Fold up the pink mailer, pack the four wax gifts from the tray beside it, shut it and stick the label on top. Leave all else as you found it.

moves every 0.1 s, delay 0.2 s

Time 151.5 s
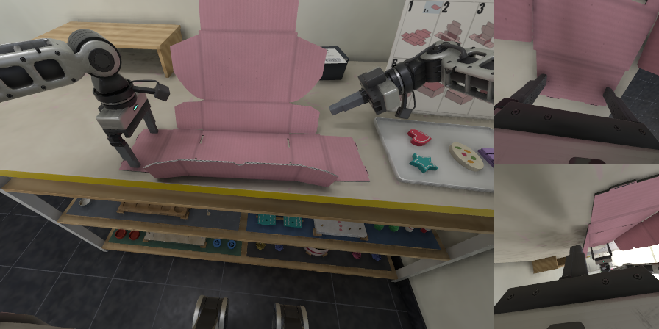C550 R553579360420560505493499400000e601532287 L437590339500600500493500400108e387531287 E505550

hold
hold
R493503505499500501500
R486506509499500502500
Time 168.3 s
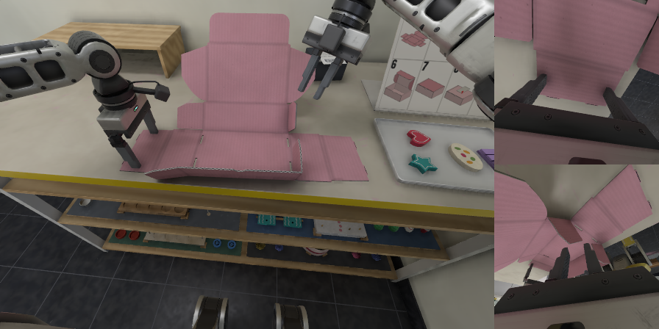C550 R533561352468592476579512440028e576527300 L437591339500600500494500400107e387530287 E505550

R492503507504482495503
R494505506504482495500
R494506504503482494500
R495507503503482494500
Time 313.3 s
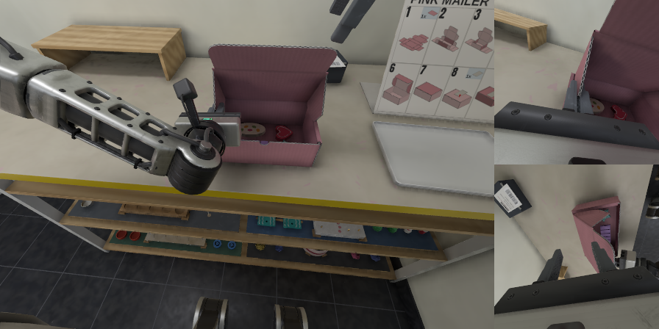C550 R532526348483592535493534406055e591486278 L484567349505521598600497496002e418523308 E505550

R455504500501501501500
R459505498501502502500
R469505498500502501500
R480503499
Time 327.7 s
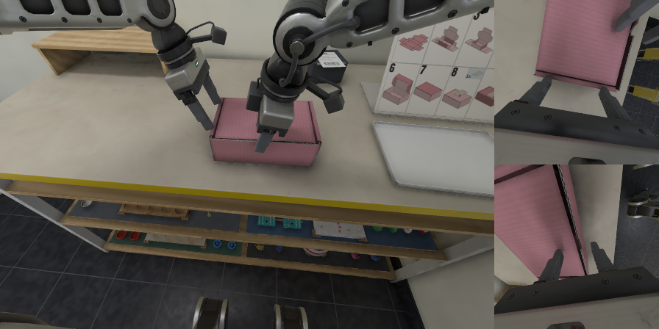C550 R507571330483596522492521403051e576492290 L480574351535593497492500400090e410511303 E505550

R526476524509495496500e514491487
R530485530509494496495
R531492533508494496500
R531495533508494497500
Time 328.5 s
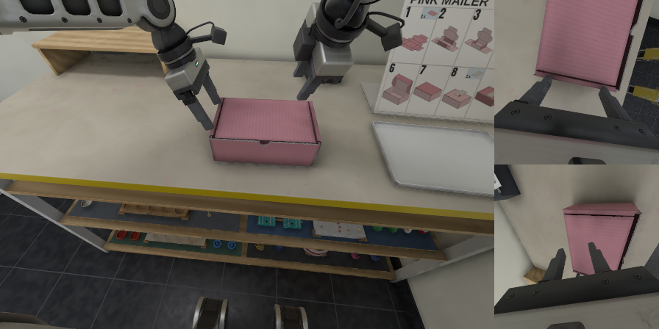C550 R531555353488588546510547412040e590490282 L480574351535593497492500400090e410511303 E505550

R529497538510498499500e509509501
R526497539512498500497
R525497539513499501500
R526497539514501501497
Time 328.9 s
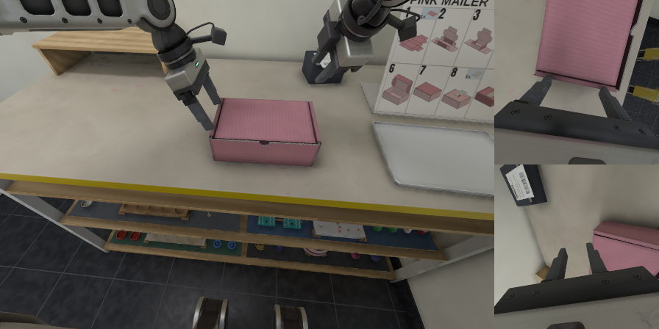C550 R543554369486580559514560421034e594496282 L480575351535593497492500400090e410512303 E505550

R526498539516502501500e508518503
R526500537517502502500
R526506533518503503500
R525511528518503503496
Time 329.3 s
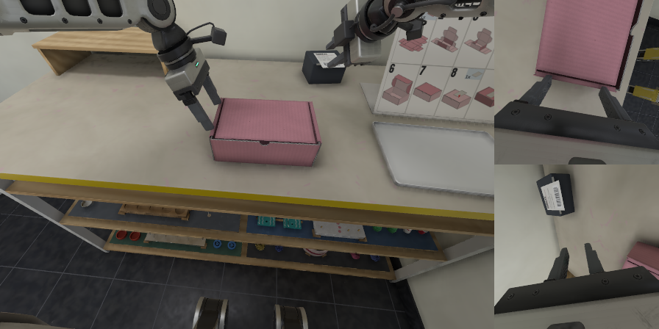C550 R555553386486564575512576437031e598503284 L480574351535593497492500400090e410511303 E505550

R523518522518503503500e517542501
R522521518517503503500
R518519513513503502500
R510513509509501501500e508537497
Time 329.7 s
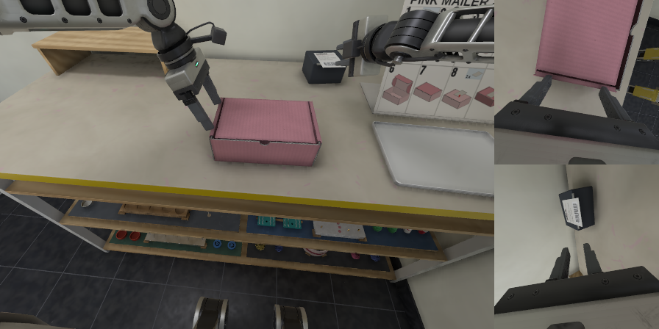C550 R564559395487545588507589455027e602513285 L480574351536593497492500400090e410511303 E505550

R507510507507501501500
R507511506506501501503
R502510506506500501500e500540497
R504510506506501501497e497554493
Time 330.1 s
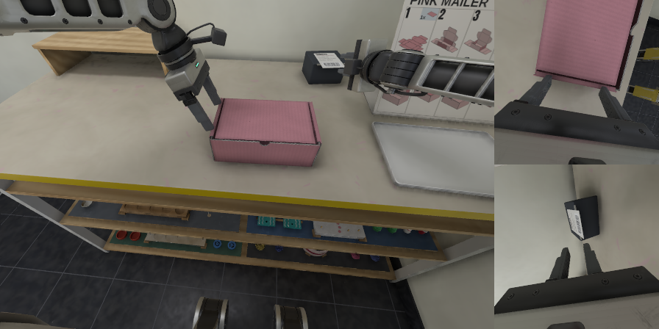C550 R569565398489533594504594468027e605530284 L480575351535593497492500400090e410512303 E505550

R504508508506501500500e490558494
R505507510507502500500e481557495
R504507511507502501500e473553496
R506508510506502501500e468546497
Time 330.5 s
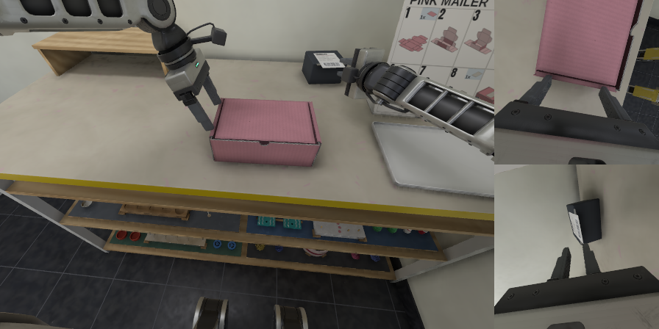C550 R570568401489524596503597476024e603549282 L480574351536593497492500400090e410511303 E505550

R505509509505502501500e468537499
R505510510506503500500e470527501
R503508513507503500500e469518505
R500509517507503501500
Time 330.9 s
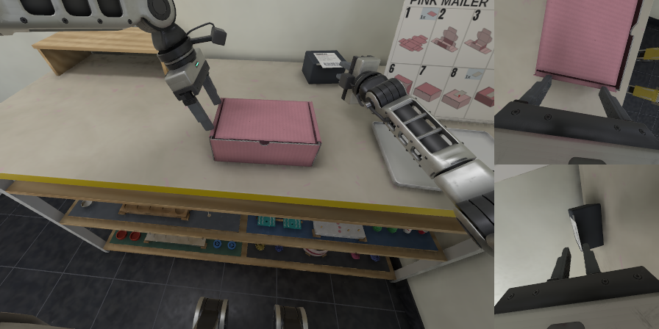C550 R573572406492515599501599485024e588571281 L480574351535593497492500400090e410511303 E505550

R498508514506502501500
R499504507503501500500
R500500502
hold
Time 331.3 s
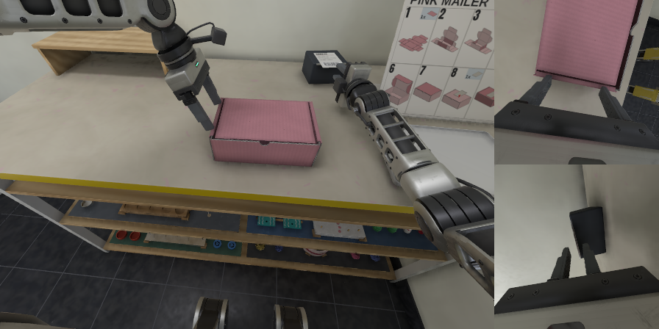C550 R573575411495507600501600493024e579573284 L480574351535593497492500400090e410511303 E505550

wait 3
R500501501
hold
R500501501
hold
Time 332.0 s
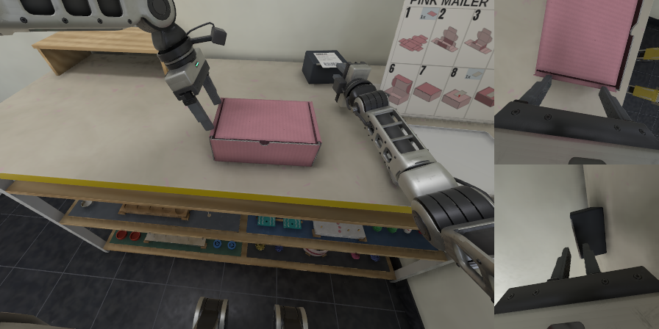C550 R572575411495507600500600493024e579573284 L480574351535593497492500400090e410511303 E505550

hold
R499501511
R498501521501500500500
R497501522
R498502518
R499501513500500500500
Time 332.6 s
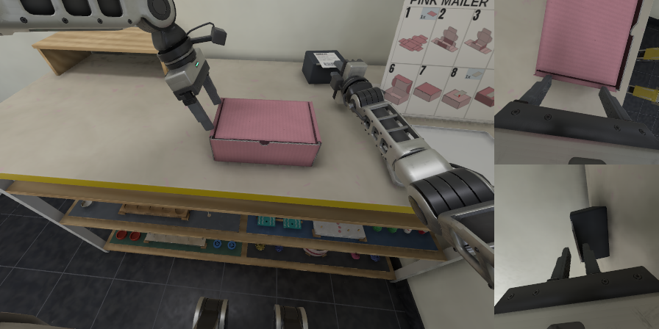C550 R572575417495506600500600494024e575565291 L480574351535593497492500400090e410511303 E505550

R501500509
R502500505
hold
R500501500500500500500
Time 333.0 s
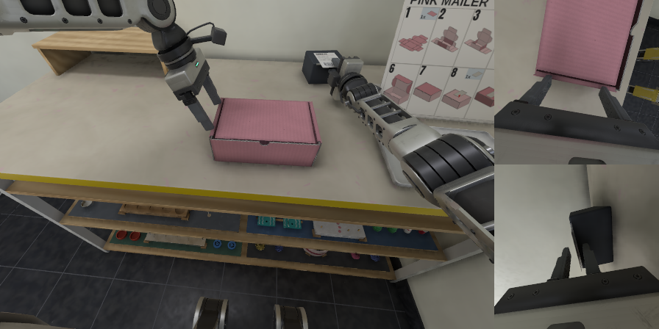C550 R572575421495505600500600495024e571557296 L480574351535593497492500400090e410511303 E505550

R500501500500500500476
hold
hold
hold
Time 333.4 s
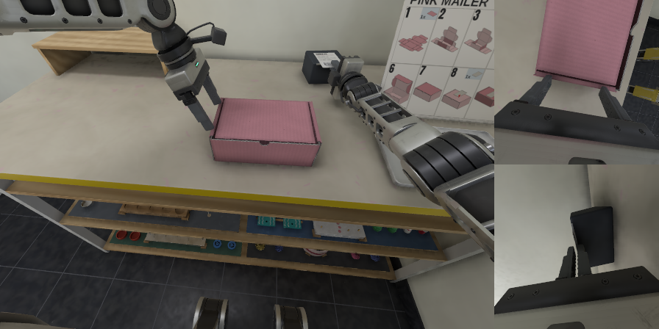C550 R572575421495505600500600495000e571557296 L480574351535593497492500400090e410511303 E505550

hold
hold
R501496501498501500500
R500491500496500500500
R500486497496500500500
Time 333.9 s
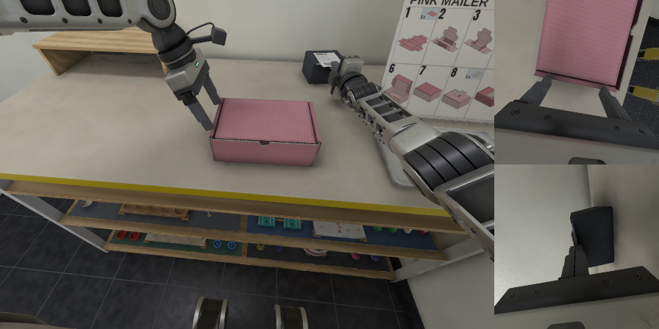C550 R572575421495506600500600494000e572558296 L480574351535593497492500400090e410511303 E505550

R500485495
R500490496499500500500e505509494
hold
hold
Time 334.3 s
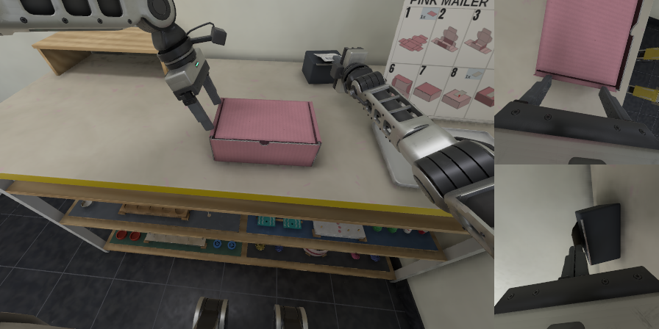C550 R572569420496510599500599490000e577561293 L480574351535593497492500400090e410511303 E505550

R500501501
R500499500
R500492493
R500485485
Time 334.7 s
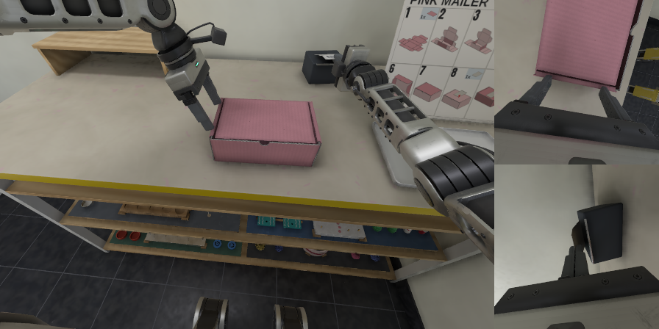C550 R572569419495510599500599490000e576561293 L480575351535593497492500400090e410511303 E505550

R500482479
R499483475
R498488477
R498493483e502514488
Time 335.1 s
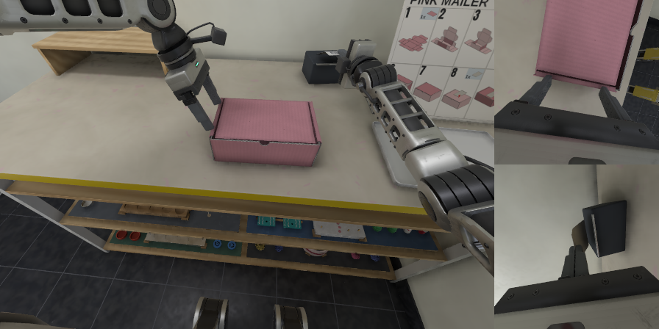C550 R571562412495510599500599490000e581570286 L480575351535593497492500400090e410511303 E505550

R499497492
R499499498
hold
hold
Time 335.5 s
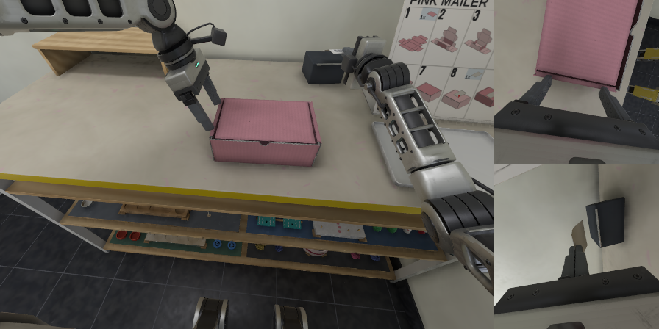C550 R571559406495510599500599490000e582574283 L480575351535593497492500400090e410512303 E505550

R497495496493499499500
R493489490486498499500
R490486486483497498500
R489488485482497498500
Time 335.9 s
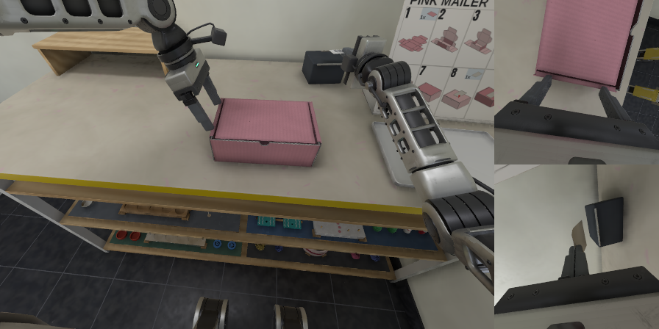C550 R570558405495514599501599486000e583573283 L480575351535593497492500400090e410511303 E505550

R487486483482497499500
R483485481483497499500
R478487477485497499500e496486510
R473489474488497499500
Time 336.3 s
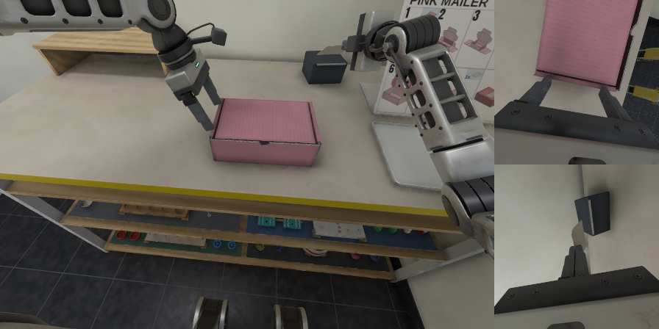C550 R565551397491542590504591458000e587562288 L480575351535593497492500400090e410512303 E505550

R470491473493497499500
R468493473497498500500
R469495473
R470497473502500500500
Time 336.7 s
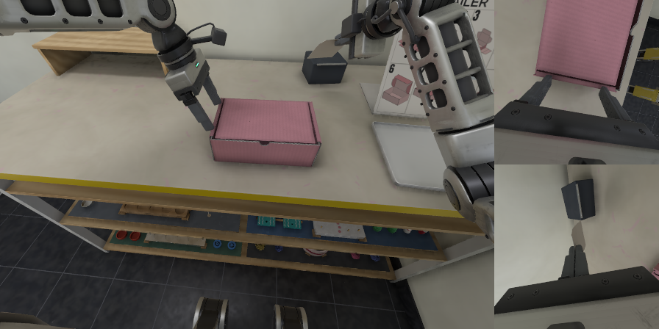C550 R555546387489554583508584447000e585560290 L480575351535593497492500400090e410512303 E505550

R471499472503501500500e502506496
R471499471504502501500e505500498
R471500471504504501500e506496500
R471502471505505500500e503493502
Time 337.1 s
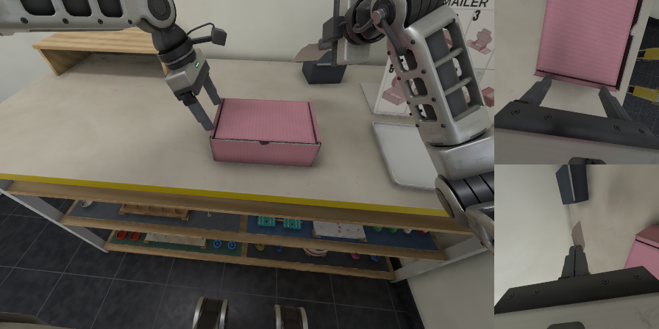C550 R540544372489552585507586449000e585563288 L480575351535593497492500400090e410512303 E505550

R472504472505506500500e499492504
R472507473505507501500e503481508
R474511474506507501500e511459512
R479515475507507500500e510443514
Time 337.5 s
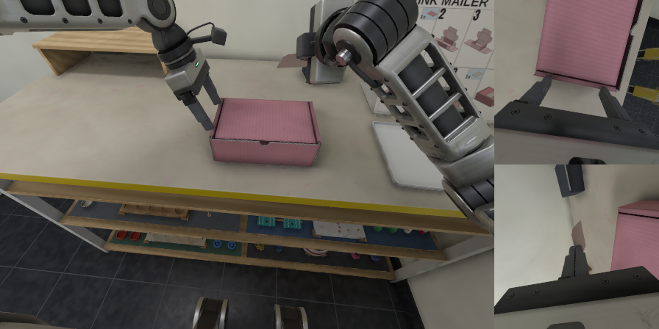C550 R527545359496545589502589455000e586558290 L480575351535593497492500400090e410512303 E505550

R483519476507506500500e502437514
R486523479507504500500e489437514
R490524482507504500500e480447512
R493521487506503500500e475463509
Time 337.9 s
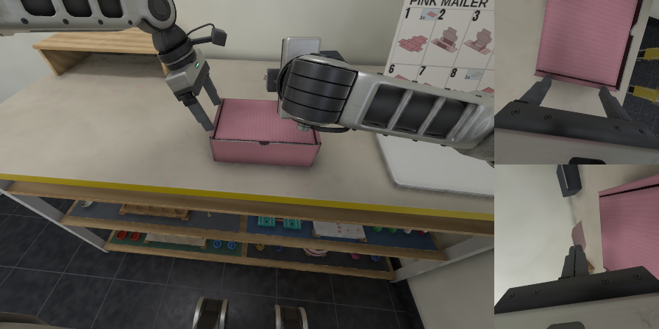C550 R518552348504534594499594466000e587533296 L480575351535593497492500400090e410512303 E505550

R495514492504502500500e479477506
hold
R499502500
hold
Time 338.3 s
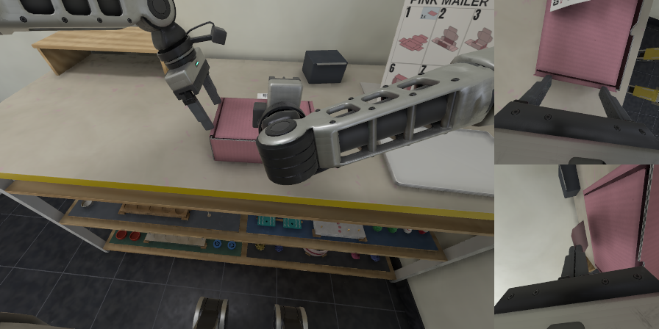C550 R516558343508525596498597475000e579522299 L480574351535593497492500400090e410511303 E505550

hold
R500506499e498498501 L502490500500499502490
R501510497e496496501 L507474501500500502463
R501511496e494496501 L519469504501500503500
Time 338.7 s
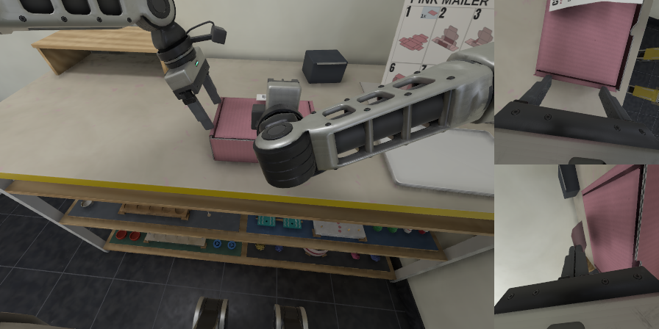C550 R515558343508526596498597474000e578521299 L480574351535594497492500400090e411510303 E505550

R500512496e493497502 L528477505500500506478
R500513496e492497502 L536486508500500508500
R501514495e491497502 L539494509501500508485
R500513496 L539498509501500508500
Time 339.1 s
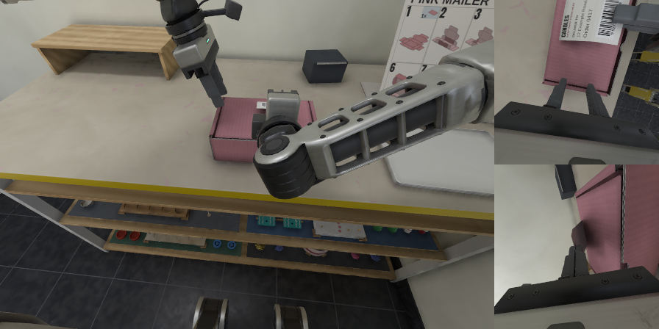C550 R516564341508526596498597474000e575520300 L489563353529596497492500400032e424505306 E505550

R500510497e493498502 L539499509501500508483
R500508498 L538507507501500507500
R500505499 L534515505501500506500
L524519503501500505500
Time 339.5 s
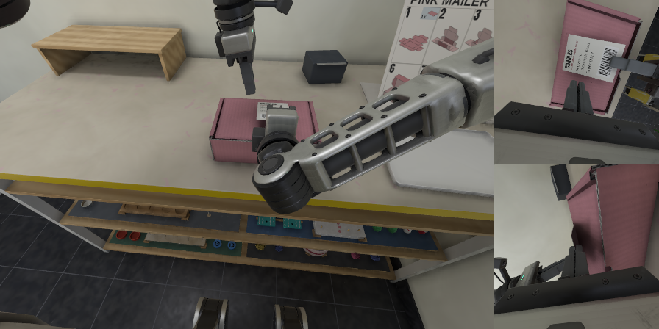C550 R516569340508526596498597474000e572519300 L507563356517599498492500400000e447505309 E505550

L514519501501500503500
R499500500 L505512500
hold
hold
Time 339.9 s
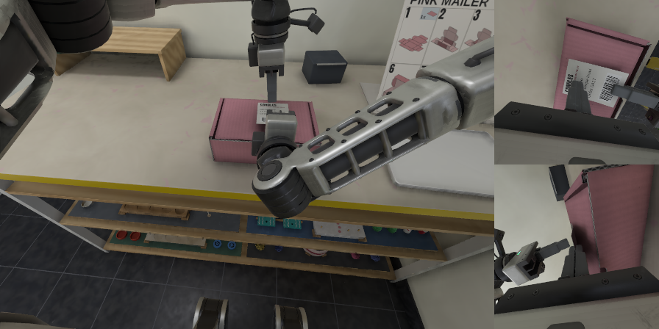C550 R516570340508526596498597474000e572520301 L516570357511599499492500400000e456510310 E505550

L500500500500500500500
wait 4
R501500499
hold
hold
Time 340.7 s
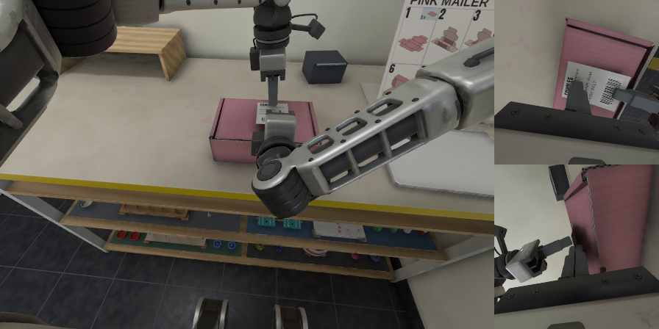C550 R515570340508526596498597474000e572520301 L516571357511599499492500400000e456510310 E505550

hold
L501506502
L501511503
L501512502
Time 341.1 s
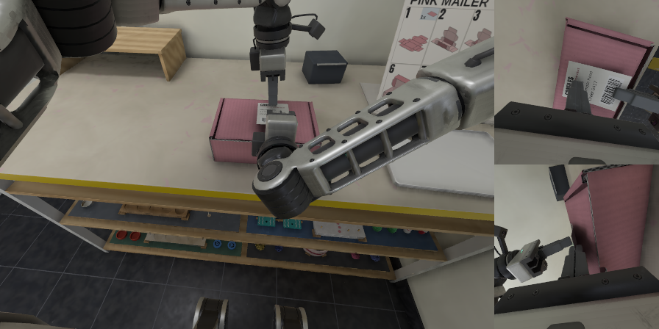C550 R516570339508526596498597474000e572520301 L516571358511599499492500400000e457511310 E505550

L500509501
L500507500e502500499
Re498497500
hold
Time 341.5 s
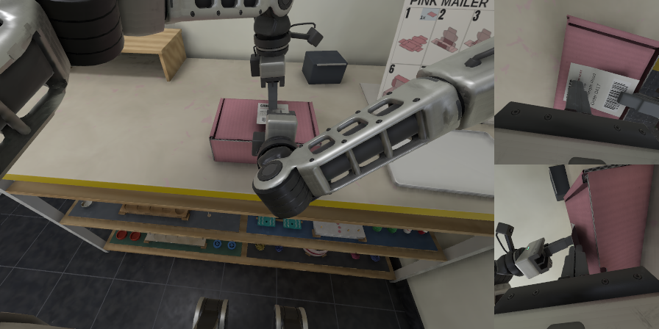C550 R516570340508526596498597474000e572520301 L516574358511599500492500400000e457512310 E505550

hold
R499499500500500500514
R499498497e495491500
R499495482497500500500e490480498
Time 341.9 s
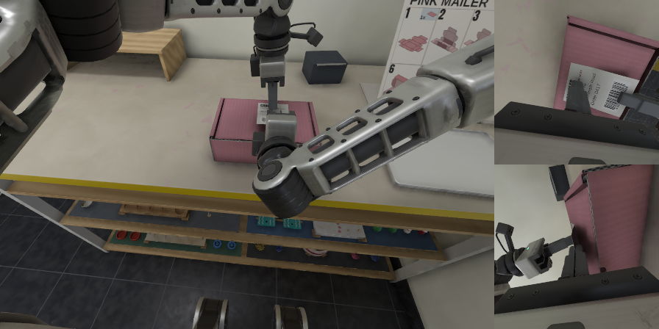C550 R516570340508526596498597474000e572519301 L516574358511599499492500400000e458512310 E505550

R500494469495500500500e487475497
R501495477496500500500
hold
hold
